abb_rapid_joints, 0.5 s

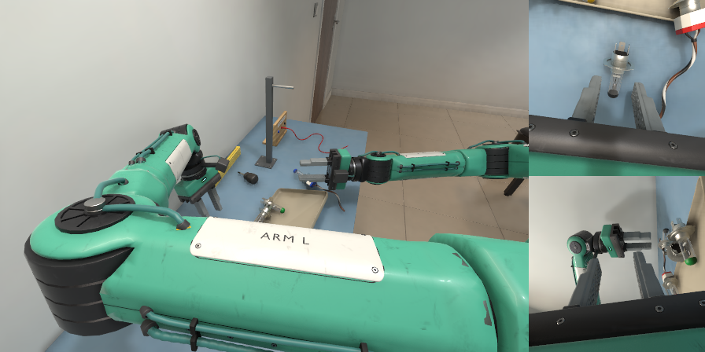R joints 54 18 -79 98 -14 -8 -15, 574 195 934, 37 93 0, -8 3 -100, 38. L joints 92 61 -106 80 107 -86 54, 586 464 868, -22 -17 -96, -61 79 0, 36. Torso joints 592. Camera 102 514 1353, 73 -30 -62, -39 -92 -1
T_ROB_R: MoveAbsJ [54.3,17.9,-79.4,97.7,-14.1,-7.8,-14.8], vmax, fine, tool0;
T_ROB_R: g_MoveTo 38.3;
T_ROB_L: MoveAbsJ [92.4,61.4,-105.8,80.2,106.7,-85.5,54.0], vmax, fine, tool0;
T_ROB_L: g_MoveTo 36.3;
Set_torso [592.3];

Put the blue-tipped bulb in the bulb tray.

T_ROB_R: MoveAbsJ [54.1,17.9,-79.3,97.5,-14.3,-7.7,-14.9], vmax, fine, tool0;
T_ROB_L: MoveAbsJ [89.3,60.9,-107.9,80.9,106.5,-80.7,54.7], vmax, fine, tool0;
Set_torso [594.0];
